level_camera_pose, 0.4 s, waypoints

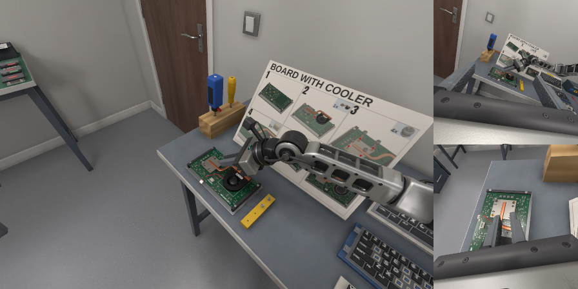R 28 441 373, -68 64 36, 47 0 88, 17. L -305 236 120, 67 7 74, 74 -18 -65, 110. Base. Head -10 45. Camera 504, 0 71 71, 100 0 0
R507610343432564536547500588017 L424559280567507574574482435110 B500500500 E500500

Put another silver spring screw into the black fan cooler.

R530613315432564536547500588017 E499500
